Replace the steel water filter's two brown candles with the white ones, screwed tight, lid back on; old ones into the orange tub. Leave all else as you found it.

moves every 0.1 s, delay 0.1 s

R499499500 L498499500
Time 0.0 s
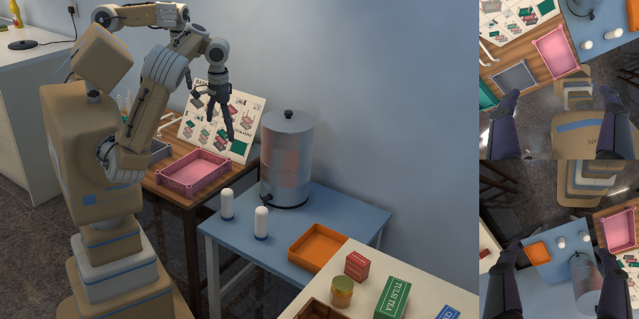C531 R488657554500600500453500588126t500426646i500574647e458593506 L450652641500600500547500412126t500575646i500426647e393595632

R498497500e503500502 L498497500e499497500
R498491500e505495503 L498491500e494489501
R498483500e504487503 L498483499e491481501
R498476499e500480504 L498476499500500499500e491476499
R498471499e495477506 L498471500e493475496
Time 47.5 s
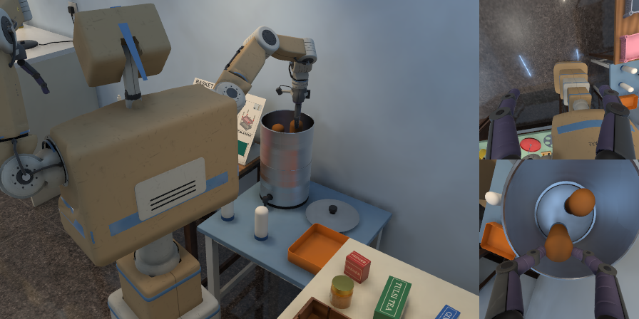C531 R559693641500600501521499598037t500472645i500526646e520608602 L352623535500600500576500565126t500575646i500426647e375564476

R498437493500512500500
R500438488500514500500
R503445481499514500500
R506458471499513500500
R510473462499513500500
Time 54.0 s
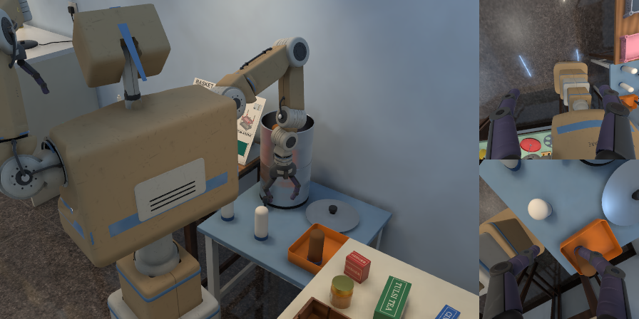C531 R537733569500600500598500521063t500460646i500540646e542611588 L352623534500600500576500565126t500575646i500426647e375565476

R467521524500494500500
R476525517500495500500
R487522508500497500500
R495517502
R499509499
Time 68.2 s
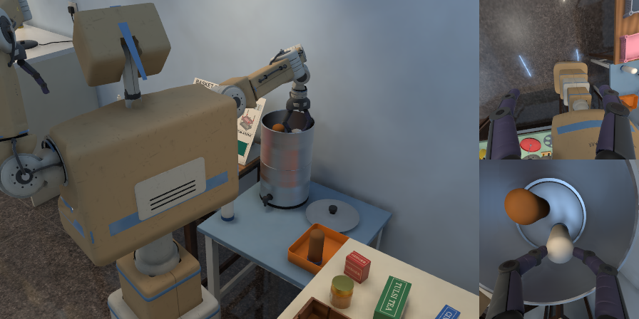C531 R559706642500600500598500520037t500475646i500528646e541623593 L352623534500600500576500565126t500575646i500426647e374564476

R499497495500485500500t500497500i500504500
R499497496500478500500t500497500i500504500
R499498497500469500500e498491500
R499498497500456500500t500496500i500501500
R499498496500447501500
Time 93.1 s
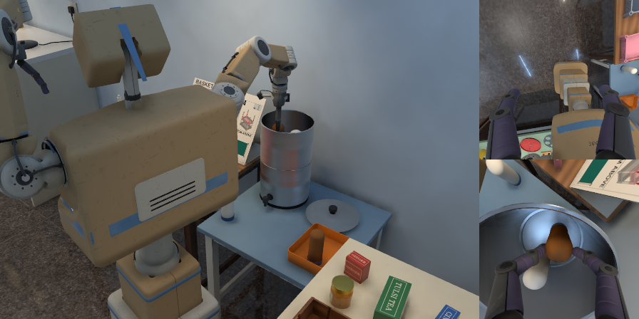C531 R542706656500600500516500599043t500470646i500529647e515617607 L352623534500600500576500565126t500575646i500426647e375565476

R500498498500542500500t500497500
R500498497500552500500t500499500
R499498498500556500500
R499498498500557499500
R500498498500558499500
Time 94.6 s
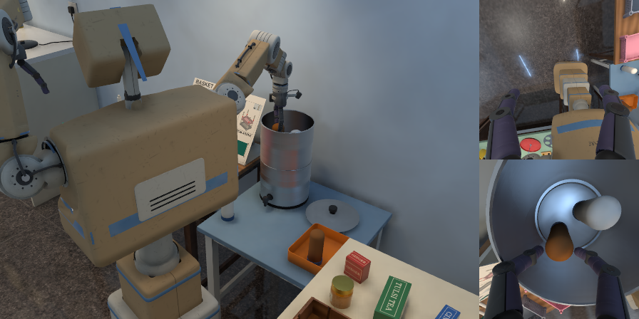C531 R542706655499600500500500400050t500466646i500533647e522610602 L352623535500600500576500565126t500575646i500426647e375565476

R500497498500556500500
R500497498500557500500
R500498498500558500500
R500498498500556500500
R500498497499556500500
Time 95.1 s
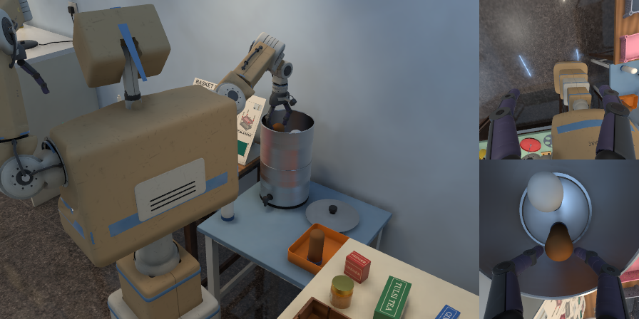C531 R542706656499600501413500451050t500466646i500533647e526613601 L352623534500600500576500565126t500575646i500426647e375565476

R500498497499556500500
R500498498500556500500
R500498498500556500500
R499498497500558500500
R499498498500557500500
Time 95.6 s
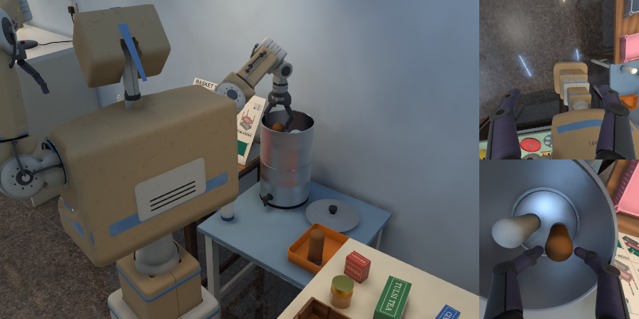C531 R542706655500600500414500551049t500466646i500532647e527617602 L352623534500600500576500565126t500575646i500426647e375565476

R499498498500558500500
R499498498500557500500
R500498497500556500500e496504502
R500498497500548500500
R499498497500539500500e496499501
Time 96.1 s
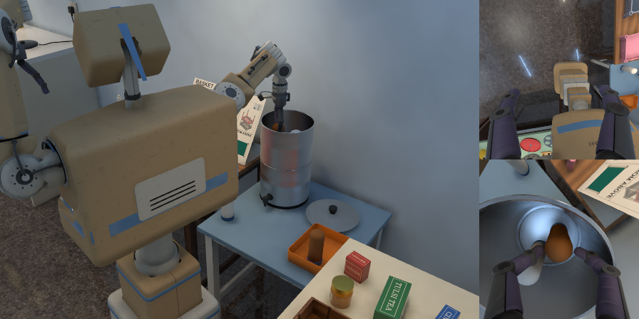C531 R542706656500600500500500600050t500466646i500533647e526620602 L352623535500600500576500565126t500575646i500426647e375565476

R500498497500523500500
R499497498500508500500
R500498498
hold
Rt500504500i500495500
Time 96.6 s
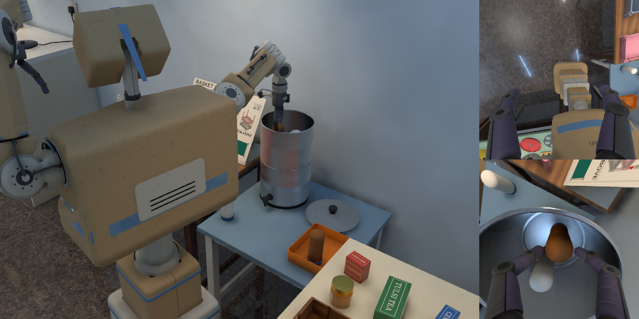C531 R542706656500600500528500596050t500466646i500533647e526620603 L352623535500600500576500565126t500575646i500426647e375565476

R500499497501495500500
R500499497501490500500t500504500i500495500
R500499497500488500500t500504500i500495500
R500499498500487501500t500504500i500499500
R500498498500483500500t500502500i500495499
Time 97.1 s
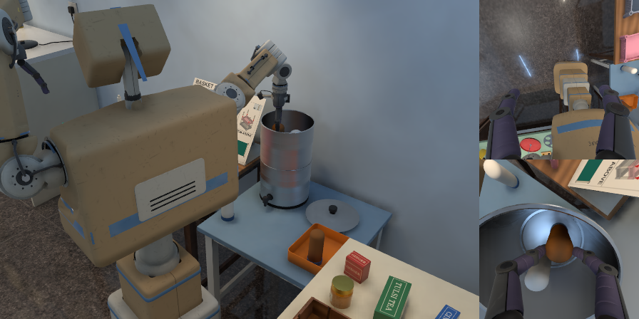C531 R542707655500600500515500599041t500471646i500528647e527620602 L352623534500600500576500565126t500575646i500426647e375565476

R500498498500477500500t500508498i500486496
R499498498500468500500t500514496i500478493
R499498498500459500500t500515495i500477492
R499498497500451500500t500516495i500477492
R500498497501445500500
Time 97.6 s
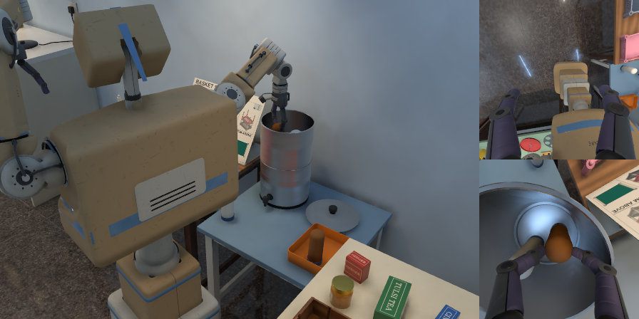C531 R542707655500600500459500591038t500472646i500526646e526618602 L352623535500600500576500565126t500575646i500426647e375565476

R500498498501441500500
R500498498500441500500
R499498498500441500500
R499498498500441500500
R500498498500442500500
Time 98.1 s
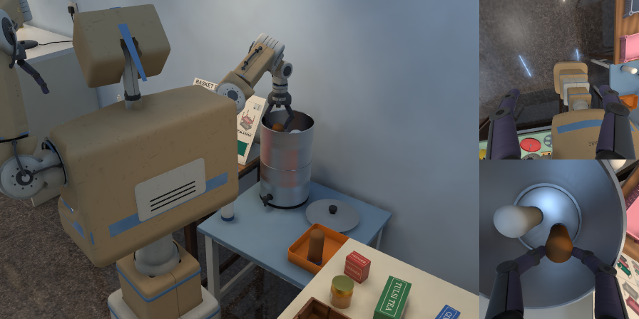C531 R542707655500600500400500507037t500472646i500526646e525614601 L352623534500600500576500565126t500575646i500426647e375565476

R500498498500442500500
R500498498500441500500
R499498498500442500500
R500498498500441501500
R500498498500442501500
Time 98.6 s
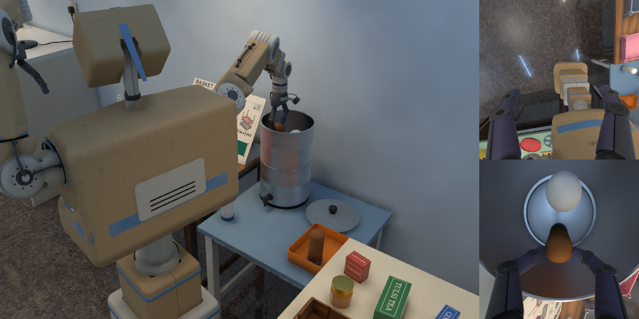C531 R542706655500600499447499415037t500472646i500526646e522610602 L352623534500600500576500565126t500575646i500426647e375565476

R500498498501442500500
R499498498501441500500
R499498498500441500500
R500498498500442500500
R500498498500442501500
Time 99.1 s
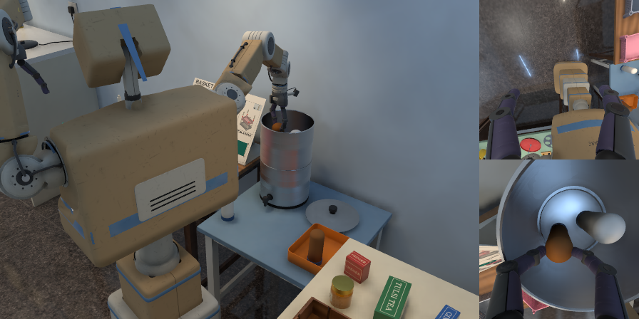C531 R542706655501600500550499413037t500472645i500526646e518610603 L352623534500600500576500565126t500575646i500426647e375565476

R500498498500441501500
R499498498500441500500
R499498498500441500500
R499498498500441500500
R500498497500443500500e500506502
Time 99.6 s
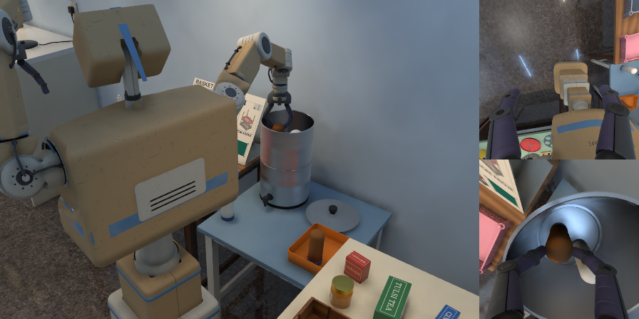C531 R542706655501600500600499504037t500472645i500526646e515612605 L352623535500600500576500565126t500575646i500426647e375565476

R500498497500443501500e502502500
R499498498500441501500
R500498498500441500500e501507501
R500498498500443500500
R499498498500450500500
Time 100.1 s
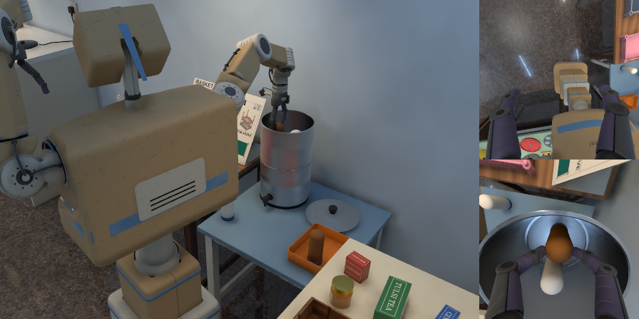C531 R542706655500600500545500590037t500472645i500526646e515614606 L352623534500600500576500565126t500575646i500426647e375565476

R499498497500460500500
R500498497500477500500
hold
hold
R499499498500505500500t500512497i500482495
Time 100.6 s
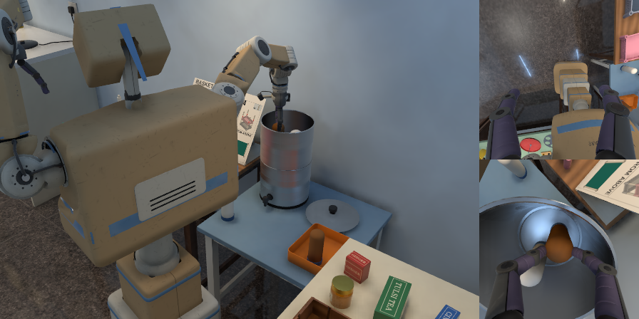C531 R542706655500600500497500600037t500472645i500526646e515617607 L352623535500600500576500565126t500575646i500426647e375565476

R499499498500510501500t500504499i500494499
R499499498500513501500t500499500i500501500
R499499498500515500500t500497500i500503500
R499499498500522499500t500496500i500504500
R499498498500531500500
